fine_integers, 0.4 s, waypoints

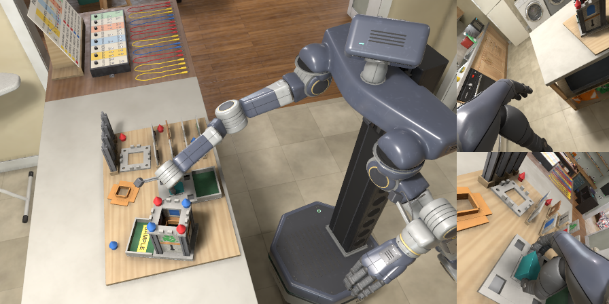R 623 -199 63, -5 1 -100, -14 -99 -1, 40, tips 15 19 124, 24 73 125, 6 73 125, -10 43 56, -22 42 51. L 275 411 279, 0 0 -100, -100 0 0, 96, tips 15 12 123, 21 -106 124, 4 -106 125, -13 -107 122, -28 -104 102. Base. Camera 712 653 1219, -22 -60 -77, -92 38 -3
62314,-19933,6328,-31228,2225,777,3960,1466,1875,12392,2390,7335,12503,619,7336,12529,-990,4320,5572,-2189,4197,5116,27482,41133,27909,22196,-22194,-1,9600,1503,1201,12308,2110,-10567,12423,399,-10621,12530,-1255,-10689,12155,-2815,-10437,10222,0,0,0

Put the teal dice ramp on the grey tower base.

62339,-19911,6161,-31360,2634,514,2517,1614,2921,12256,2308,6824,12422,602,6818,12370,-1000,4345,5549,-2122,4116,5076,27492,41078,27927,22206,-22204,-1,9600,1503,1201,12308,2110,-10567,12423,399,-10621,12530,-1255,-10689,12155,-2815,-10437,10222,-8,-2,1
